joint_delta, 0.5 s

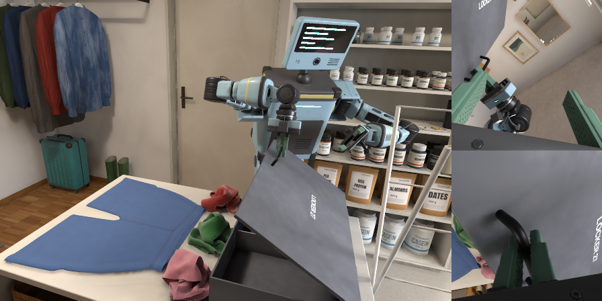R joints 135 42 -101 97 -88 89 -100, 555 -243 1097, 23 -11 -97, 44 90 0, 10. L joints 80 56 -76 139 -27 -37 33, 465 73 1112, 73 -68 12, 28 45 85, 87. Torso joints 444. Base. Camera 1503 -597 1467, -93 15 -35, 15 99 4

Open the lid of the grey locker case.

R504504501500499503500497 L473357441498460362424491 B500500500
